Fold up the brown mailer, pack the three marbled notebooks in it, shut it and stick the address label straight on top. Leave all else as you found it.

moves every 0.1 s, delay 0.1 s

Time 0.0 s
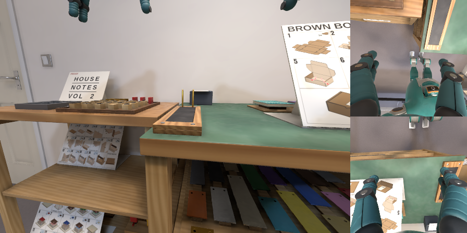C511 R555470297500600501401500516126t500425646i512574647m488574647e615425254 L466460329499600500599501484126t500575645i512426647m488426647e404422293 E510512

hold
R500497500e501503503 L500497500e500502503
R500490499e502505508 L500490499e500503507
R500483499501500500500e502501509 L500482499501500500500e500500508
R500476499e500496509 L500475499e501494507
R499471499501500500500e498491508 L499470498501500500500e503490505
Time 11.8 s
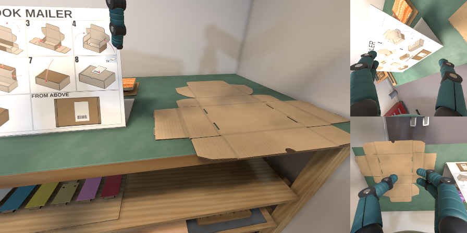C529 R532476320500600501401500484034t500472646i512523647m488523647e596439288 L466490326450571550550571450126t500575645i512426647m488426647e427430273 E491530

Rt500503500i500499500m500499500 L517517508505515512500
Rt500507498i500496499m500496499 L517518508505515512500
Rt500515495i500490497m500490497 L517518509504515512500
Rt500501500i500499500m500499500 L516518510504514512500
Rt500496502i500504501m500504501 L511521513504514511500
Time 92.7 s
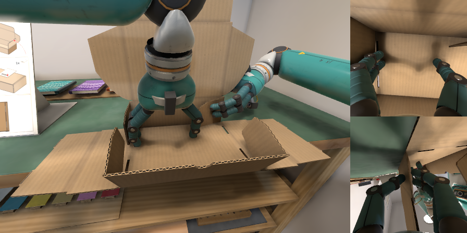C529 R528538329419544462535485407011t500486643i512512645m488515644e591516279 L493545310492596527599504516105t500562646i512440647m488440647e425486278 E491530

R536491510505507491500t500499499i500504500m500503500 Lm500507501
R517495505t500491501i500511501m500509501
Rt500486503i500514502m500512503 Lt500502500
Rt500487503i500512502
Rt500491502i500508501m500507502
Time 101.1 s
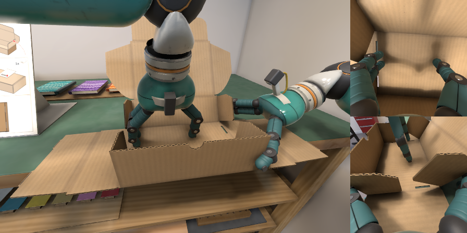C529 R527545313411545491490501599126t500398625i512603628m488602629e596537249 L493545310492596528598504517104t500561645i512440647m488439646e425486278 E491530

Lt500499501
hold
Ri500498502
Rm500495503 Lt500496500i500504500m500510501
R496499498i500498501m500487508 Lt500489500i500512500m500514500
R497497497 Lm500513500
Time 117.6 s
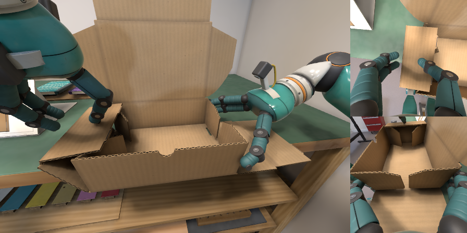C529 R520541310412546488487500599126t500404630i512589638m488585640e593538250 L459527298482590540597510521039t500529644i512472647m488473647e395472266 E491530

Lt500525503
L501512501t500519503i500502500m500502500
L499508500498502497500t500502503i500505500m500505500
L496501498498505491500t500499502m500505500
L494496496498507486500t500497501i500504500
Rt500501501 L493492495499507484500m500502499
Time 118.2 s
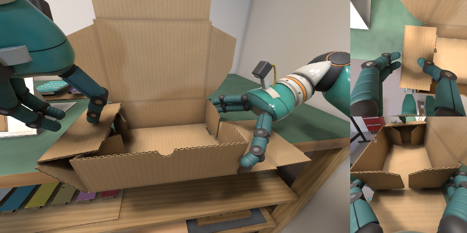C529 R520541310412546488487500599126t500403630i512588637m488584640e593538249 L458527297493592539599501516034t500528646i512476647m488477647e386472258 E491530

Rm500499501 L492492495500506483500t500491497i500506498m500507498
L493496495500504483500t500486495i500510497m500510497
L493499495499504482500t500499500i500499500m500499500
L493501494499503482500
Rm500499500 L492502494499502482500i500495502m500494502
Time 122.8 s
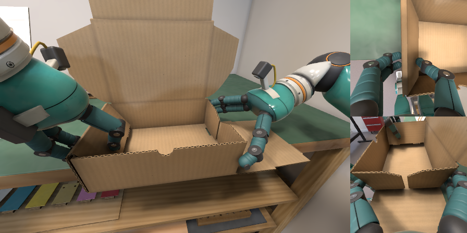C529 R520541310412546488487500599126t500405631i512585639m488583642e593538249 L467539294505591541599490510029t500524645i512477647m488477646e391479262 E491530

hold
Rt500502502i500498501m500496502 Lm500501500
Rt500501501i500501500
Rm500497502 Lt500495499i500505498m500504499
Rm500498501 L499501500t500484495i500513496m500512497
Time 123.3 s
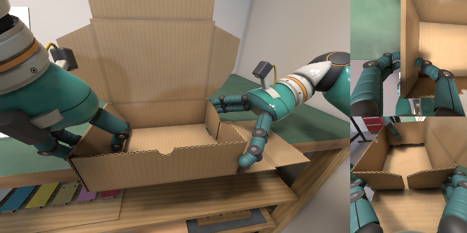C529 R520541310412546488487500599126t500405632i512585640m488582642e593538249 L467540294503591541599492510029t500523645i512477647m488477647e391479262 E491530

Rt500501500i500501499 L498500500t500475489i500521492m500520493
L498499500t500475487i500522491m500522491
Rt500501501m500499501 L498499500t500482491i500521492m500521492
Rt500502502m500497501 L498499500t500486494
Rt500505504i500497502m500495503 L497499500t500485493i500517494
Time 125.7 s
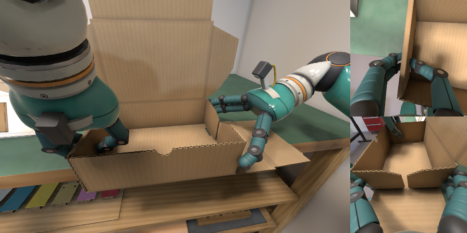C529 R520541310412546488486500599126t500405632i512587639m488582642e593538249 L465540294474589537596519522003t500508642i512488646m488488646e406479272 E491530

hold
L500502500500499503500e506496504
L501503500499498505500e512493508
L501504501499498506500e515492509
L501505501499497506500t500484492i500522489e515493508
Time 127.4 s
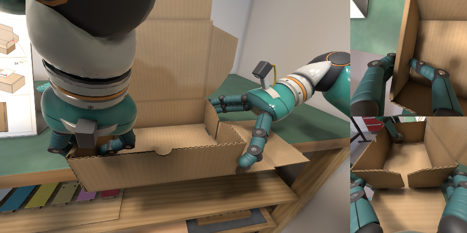C529 R520541310412546488486500599126t500405632i512587639m488583642e593538249 L465542295461586534591531526009t500510641i512484646m488484646e416474277 E491530

Lt500511503m500495500
Lt500509503
hold
Lt500503502
hold
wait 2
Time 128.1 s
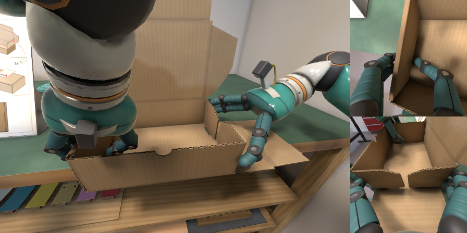C529 R520541310412546488486500599126t500405632i512587639m488583642e593538249 L465542294461586534591531526025t500522646i512479647m488479646e415474277 E491530

hold
Lt500507500i500493500m500493500
hold
Lt500506500
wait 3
L500497500500501497500
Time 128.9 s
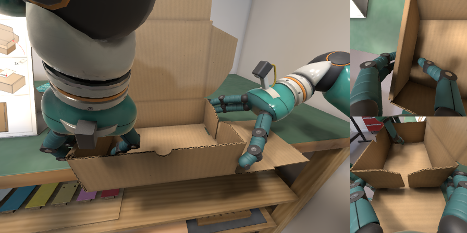C529 R520541310412546488486500599126t500405632i512587639m488583641e593538249 L465542294461586534591531526039t500529646i512472647m488472646e415474277 E491530

L499492500501504491500
L497487500502506487500
L496484500502506486500
L497479503501505489500
L496470507501502494500
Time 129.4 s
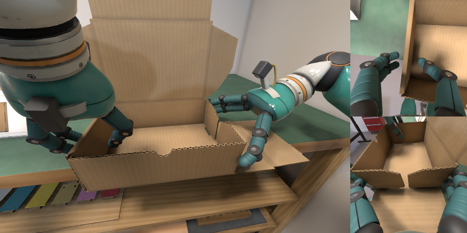C529 R520541310412546488487500599126t500405632i512587639m488583641e593538249 L464533295483591538598511518040t500529646i512472647m488472646e402469270 E491530

L490468509500500499500
L480474507500499502500
L479487505500499502500
L489503502
L498514500499500501500
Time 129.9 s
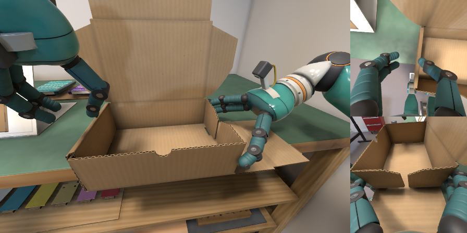C529 R520541310412546488487500599126t500405632i512587639m488583641e593538249 L457525298481590538597512519040t500529646i512472647m488472646e395462266 E491530

L501516500
L500513500
Lt500503501
L497510499
Lt500506502
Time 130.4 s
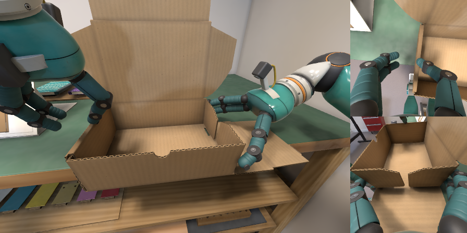C529 R520541310412546488486500599126t500405632i512587639m488583641e593538249 L458528299482590539598511519036t500525644i512472647m488472646e395464266 E491530

Lt500507503
Lt500508503
Lt500508504
Lt500509504
Ri500501500m500501500 L500501500498500502500t500518503i500492500m500492500
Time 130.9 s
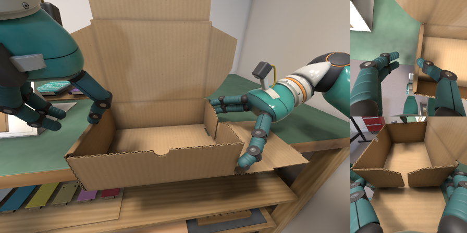C529 R520541310412546488487500599126t500406633i512587639m488583642e593538249 L458528299483590539598511519037t500526645i512472647m488472646e395464266 E491530

Rt500497498i500506497m500508496 L507484502498501501500t500526502i500488500m500488500e508486505
Rt500494494i500513492m500516490 L521474506497503499500t500525500i500489500
Rt500493494i500514491m500517488 L538477509496503496500t500505499
Rt500495495 L545496510494502495500t500494499
Rm500506495 L542511510494502495500
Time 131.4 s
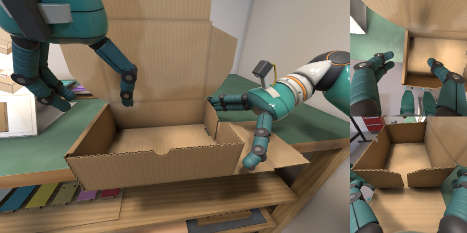C529 R520541310412546488487500599126t500399627i512602630m488600631e593538249 L472520302488593533599507515069t500546646i512461647m488461646e405460272 E491530

R503495499500501500500 L531524508495501496500t500495500
R508483496500502499500 L517539506496501497500
R517475495500503498500 L507544503497500498500
R526474498500504497500e517492499 L502538501
R533475499500504497500e519490498 L501531501
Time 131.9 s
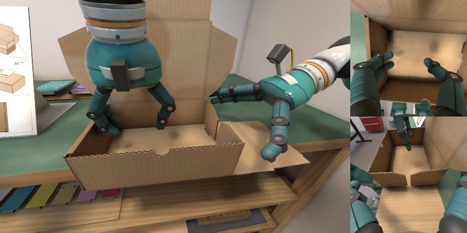C529 R527532309413548492491500600126t500398626i512603629m488602629e599535249 L481538304492596527599504514064t500542646i512460647m488461646e413472276 E491530

R536478499500504497500e521489496 L500527501
R537480497500505497500e522489492 L501520500
R538485495500506497500e522491487 L500511499
R532489496500506498500
R516495498
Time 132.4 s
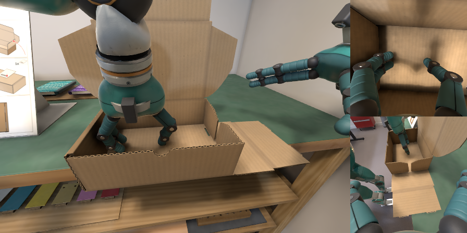C529 R547522307415553502502500600126t500398626i512603629m488602629e610530244 L481545305492596528599504513064t500541646i512460647m488459646e413477276 E491530

hold
R500500501 Lt500501500m500501502
hold
hold
hold
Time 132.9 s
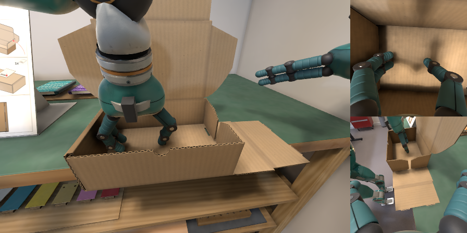C529 R547522307415553501502500600126t500398626i512603629m488602629e610530244 L481545305492596527599504513064t500541645i512460647m488460646e413476276 E491530

R499500502
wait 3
Rt500501501i500499501m500499501
Rt500506506i500493505m500494505 Lt500501500
Rt500515513i500483512m500484512
Rt500522517i500476515m500476515
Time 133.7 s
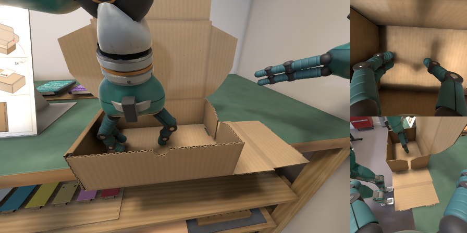C529 R547522307415553501502500600126t500402629i512598632m488599632e610530244 L481545305492596527599505514064t500541645i512460647m488460646e413476276 E491530

Rt500521514i500479512m500478513 Lm500500502
Ri500486507
hold
hold
hold
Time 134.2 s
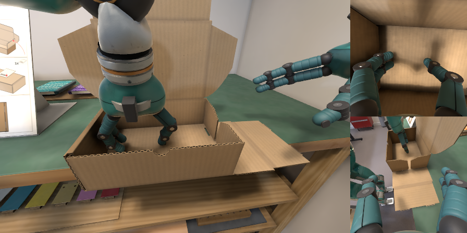C529 R547522307415553501502500600126t500425645i512575646m488575647e610530244 L481545305491596527599505514064t500541645i512460647m488460647e414476276 E491530

R502502497495504501500t500507500i500492500m500492500
R504505493490508502500t500512500i500487500m500488500
R504507491488510503500t500511500i500488500m500489500
R504507491488511503500t500509499i500489499m500490499 Lt500501501
R504507492488510503500t500506500i500488500m500490500
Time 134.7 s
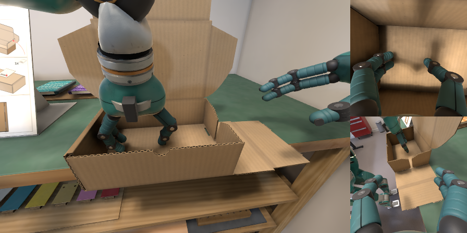C529 R549524304413550505515516597104t500438646i512559647m488560647e611532237 L481545305491596527599505514064t500541645i512460647m488460647e414476276 E491530

R504507492488510504500t500505500i500488500m500489500
R504507492488510504500t500506500i500487500m500488500
R504507491488510503500t500507500i500488500m500489500 Lt500501500
R504507491488510503500t500508500i500488500m500489500
R504507492488510503500t500508500i500488500m500488500
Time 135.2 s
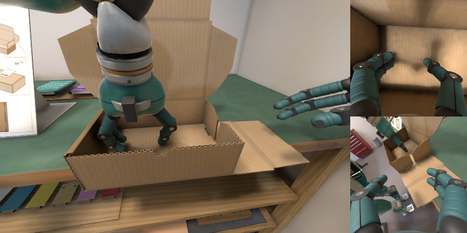C529 R551528299412546510529537588080t500447646i512542646m488545647e612534226 L481545305492596527599505513064t500541646i512460647m488460647e413476276 E491530

R504507492488510503500t500509500i500488500m500488500e496505482
R504507492488510503500t500509500i500488500m500488500
R503507492488510504500t500509500i500488500m500488500
R504507491488510504500t500511500i500495500m500493500 Lm500499501
R504507491487510503500t500512500i500496500m500494500
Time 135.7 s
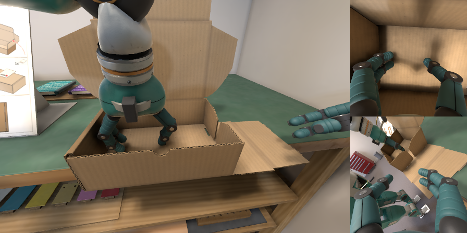C529 R553531295411543517541557571049t500460646i512525647m488527647e610536216 L481545305491596527599505513064t500541646i512460647m488460647e414476276 E491530

R504506492488510503500t500512500i500498500m500496500
R503506492488510503500t500502500m500498500 Lt500501500
R503507491488510503500t500508497i500493498m500492498
R504507491488510503500t500505500i500499500m500499500
R504507492488510503500t500508498i500496499m500495499
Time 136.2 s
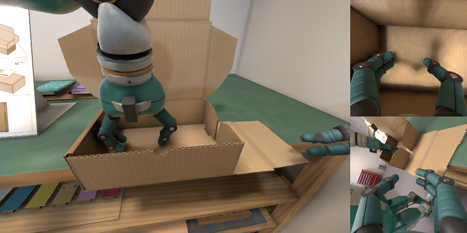C529 R555535290413543524549573547029t500474645i512520646m488520646e609536205 L481545305492596527599505513064t500541646i512460647m488460647e414476276 E491530

R504507492488510503500t500515496i500490497m500490497
R504507491488510504500t500500501i500502501m500502501
R503506491488510504500t500496502m500505501
R503506492488510503500
R504507492488509503500
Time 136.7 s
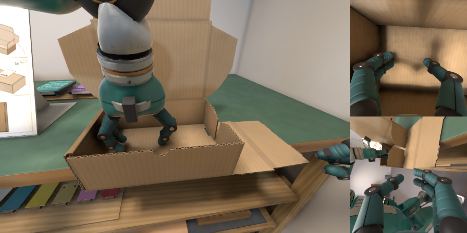C529 R558539285415543531550585517026t500478645i512521647m488521646e607535195 L481545305492596527599505513064t500541646i512460647m488460647e414476276 E491530

R504507492488510503500
R504507492488510503500e493499484 Lm500499501
R504507491487510503500 Lt500502500
R503507491487510503500
R503506492489509503500
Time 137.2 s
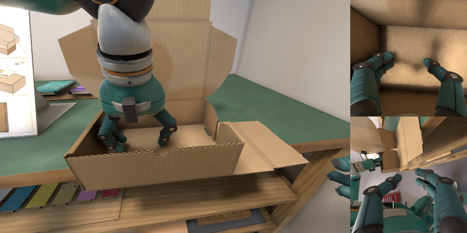C529 R560542281419546536546588491028t500477646i512521647m488522647e604534187 L481545305492596527599505513064t500541645i512460647m488460646e414476276 E491530

R502504495493506502500
hold
R500500501
hold
R500504501501500501500
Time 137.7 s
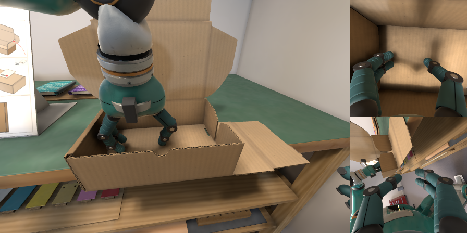C529 R561543279420547538542588480028t500477646i512521647m488522647e604533184 L481545305492596527599505513064t500541645i512460647m488460646e414476276 E491530

R502522504503502506500
R503540508505505511500
R501541516505505511500
R500530525504504508500
R499511534
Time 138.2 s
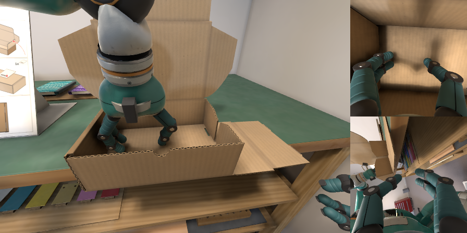C529 R561558284417533545529595484028t500477646i512521647m488522646e594540186 L481545305492596527599505513064t500541645i512460647m488460646e414476276 E491530

R497494536501500500500e504510533 Lt500501500
R496477524500498499500
R495464509499498499500
R491458502499497498500
R485459500499495497500
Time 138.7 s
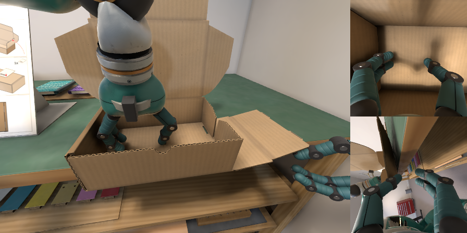C529 R559546295416532543529595486027t500478645i512521647m488522647e599540197 L481545305492596527599505513065t500542645i512460647m488460646e414476276 E491530

R478463500500493497500
R472467500501492497500e509499524
R468473501503489496500e506501531
R466480502504486496500t500498500
R465485504504484495500
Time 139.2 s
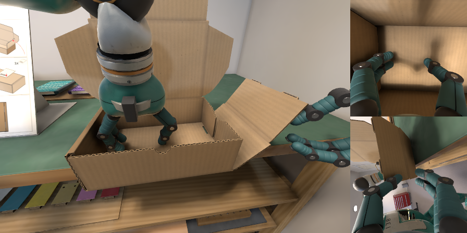C529 R546530295412537531536593493027t500478645i512521647m488522647e605539212 L481545305492596527599505513065t500542645i512460647m488460646e414476276 E491530

R467491505505483494500
R470496506506483493500t500498501
R472500506506484493500 Lt500500501
R472503506506485493500
R474505506506486494500
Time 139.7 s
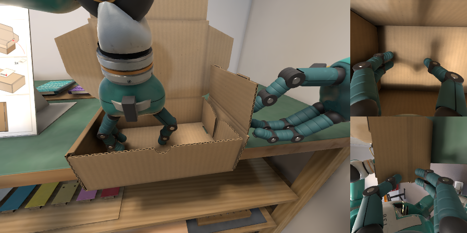C529 R529527297411545508546588515029t500476646i512521647m488522647e605537235 L481545305492596527599505513064t500541646i512460647m488459646e413476276 E491530

R484505504504491496500 Lm500500501
R493503502501497499500 Lm500501501
Lt500501500
R497501501500500500500
hold
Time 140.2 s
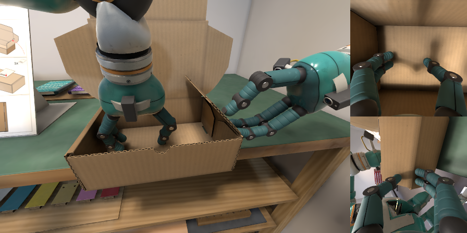C529 R524528298413549500547585524028t500476646i512522647m488522646e604536240 L481545305492596528599505513064t500541646i512460647m488459647e413476276 E491530

R497501501500501499500t500500501 Lm500502501
R496502502503502493500t500500501m500500501e499498505
R494502504507503487500t500501500
R493502506509503484500 Lt500501500
R494503506509503483500
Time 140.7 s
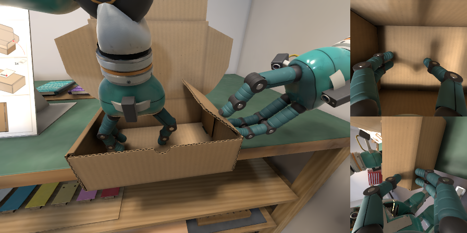C529 R523529300420560505558576529030t500476646i512522647m488523647e605533245 L481545305492596528599505513064t500541646i512460647m488459647e413476276 E491530

R494504505508505483500i500500499
R495507504506506483500 Lm500502502
R496514503505506483500t500502499
R497519504505506484500m500499499
R498517503505507484500e490499513 Lm500502501
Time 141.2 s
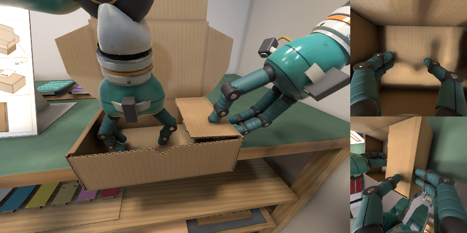C529 R520534302445581520582548531029t500476645i512522646m488522647e604528255 L481545305491596527599505513064t500542646i512460647m488460647e414476276 E491530

R499512502506507483500i500500501e488496517
R499511502505507482500t500503500m500501500e492487525
R498510502505508482500e495478532
R496511502506508483500t500504500e490475536
R494511503506508484500e484477534 Lt500499500
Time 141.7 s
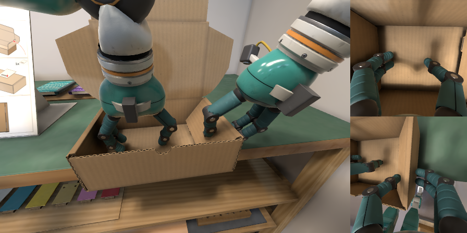C529 R520538303472590533595521524029t500476645i512522647m488522646e599520270 L481545305491596527599505513065t500542646i512460647m488460647e414476276 E491530

R496508503504505490500e487486521
hold
hold
Lm500501501
Ri500495500m500496500
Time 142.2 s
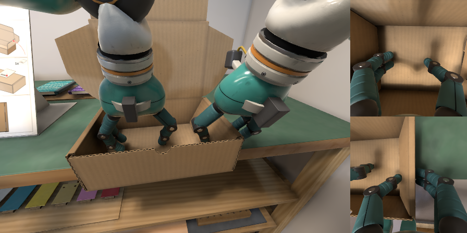C529 R518540303485591539598508519028t500477646i512522647m488522646e596516275 L481545305491596527599505513064t500542645i512460647m488460647e414476276 E491530

R502501501t500501500i500494500m500495500e502496502
R503500501i500497500e505492503 Lt500499500
R503500501t500511496i500493497m500494498e506491503
R503500502t500523490i500486494m500487495e506490503
R504500502t500531485i500479491m500482492e506490503 Lt500499500
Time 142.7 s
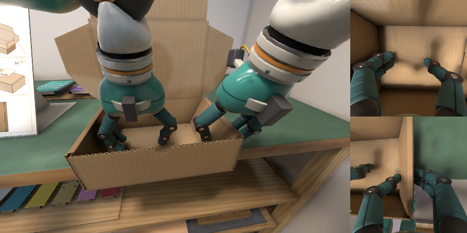C529 R519540303485591539598508519021t500479645i512517646m488517646e599513276 L481545305492596527599505513064t500542645i512460647m488460647e414476276 E491530

R504499502t500526487e506490503
R505499501t500527487i500480492m500483493e506489503
R505498501i500481492e506489502 Lt500498500m500501501
Re504493501 Lm500500501
hold
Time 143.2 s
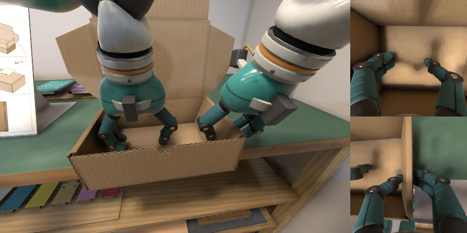C529 R521540304484591539598509519016t500482644i512515645m488515645e602508277 L482545305492596527599505513063t500542645i512460647m488462646e414476276 E491530

Lm500498501
R502499501
Lm500497501
hold
R502499501500501499500 Lt500497500m500496502
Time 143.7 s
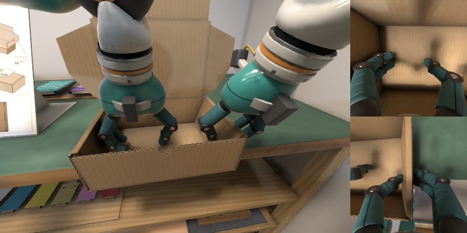C529 R521540304484591539598509519015t500483644i512515645m488515645e602508277 L482545305492596527599504513063t500542645i512460647m488462646e414476276 E491530

hold
Lm500496502
Rt500522488i500480491m500482492 Lm500495502
hold
hold
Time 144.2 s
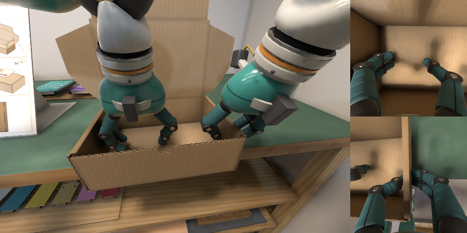C529 R521540304486591539598508518004t500490642i512511644m488511644e601508278 L482545305492596527599504513063t500540645i512460647m488461646e414476276 E491530

R500498501500499502500 Lt500499500m500495501
R500497501499498503500
R500496500499498504500
R500496500500498505500 Lm500495501
R500497500 Lm500495501
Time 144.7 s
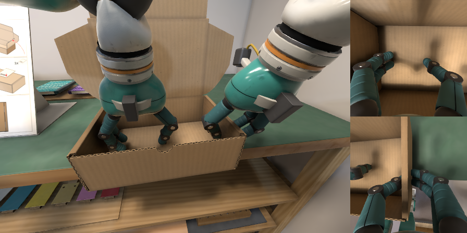C529 R521540304480590538597513521004t500490642i512511645m488511644e604508275 L482545305493596527599504513062t500540645i512460647m488461646e413476276 E491530

Lt500501500
Lm500495501
Lt500501501
R500498500 Lt500501501
Lm500494501
Lt500502501
Rt500520490m500483492
hold
R499500500500502496500
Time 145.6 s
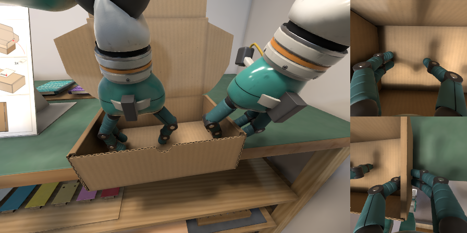C529 R521539304480590538597513521004t500490643i512511645m488511644e605508275 L482545305493596528599503513062t500540645i512460647m488461646e413476276 E491530

R498502500501505489500e477495519 Lt500503501
R497503500502507484500t500521489i500481492m500482492e468489527
R497504500502507483500e465486528 Lm500493502
R497505501503507483500i500480490m500481491e464486525 Lt500503500
R498507502502508483500e463484523
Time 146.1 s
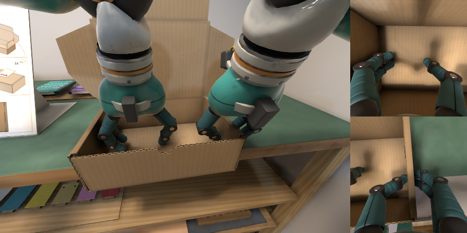C529 R521541304507590542599488510003t500492642i512512646m488512645e589503287 L482545305492596527599504513063t500541646i512460647m488461646e413476276 E491530

R499508502501506487500t500518490i500478489m500480490e474487515 Lm500492502
R500507502
Rt500516492m500478489 Lm500491501
hold
Lt500500499
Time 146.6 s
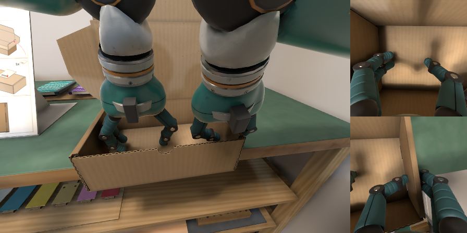C529 R520542304519588543597477504002t500493641i512512646m488512645e582499292 L482545305492596527599505513065t500542646i512460647m488461646e414476276 E491530

R501505502 L497499499m500491501
R501503502e501494503 L497489499
R499502510e501486506 L496486509t500499500m500493501
R496503520e499480507 L495491521m500503500
R494503528e497475508 L493498529500501499500m500507499
R493503532t500515493i500477488e494472509 L492500533
